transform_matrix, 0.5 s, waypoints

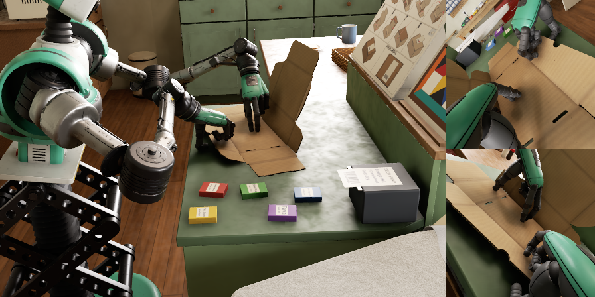R 442 -18 3, 13 6 -99, 93 33 14, 30, tips 16 16 107, 16 78 107, 6 44 74, -10 40 66, -22 39 60. L 559 111 15, 3 -2 -100, -1 100 -2, 96, tips 15 13 123, 24 -106 124, 6 -107 125, -10 -40 66, -21 -39 60. Base. Camera 336 -1266 567, 9 90 -42, 99 -12 -5
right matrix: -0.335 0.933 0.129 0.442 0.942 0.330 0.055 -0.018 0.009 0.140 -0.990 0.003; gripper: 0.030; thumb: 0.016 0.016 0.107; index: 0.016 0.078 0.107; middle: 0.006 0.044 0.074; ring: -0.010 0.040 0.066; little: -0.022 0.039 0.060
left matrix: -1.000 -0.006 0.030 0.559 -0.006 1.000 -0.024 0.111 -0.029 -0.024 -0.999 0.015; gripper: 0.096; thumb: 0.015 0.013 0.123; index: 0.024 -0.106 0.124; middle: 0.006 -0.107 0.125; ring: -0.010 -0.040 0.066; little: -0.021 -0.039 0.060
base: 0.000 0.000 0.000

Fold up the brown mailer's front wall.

right matrix: -0.334 0.934 0.125 0.471 0.942 0.330 0.055 -0.015 0.010 0.137 -0.991 0.019; thumb: 0.016 0.015 0.106; index: 0.016 0.078 0.108; middle: 0.006 0.043 0.073; ring: -0.010 0.041 0.066; little: -0.021 0.039 0.060
left matrix: -1.000 0.001 0.007 0.558 0.001 0.999 0.034 0.113 -0.007 0.034 -0.999 -0.002; gripper: 0.089; thumb: 0.016 0.009 0.124; middle: 0.007 -0.098 0.128; ring: -0.010 -0.040 0.067; little: -0.021 -0.039 0.059
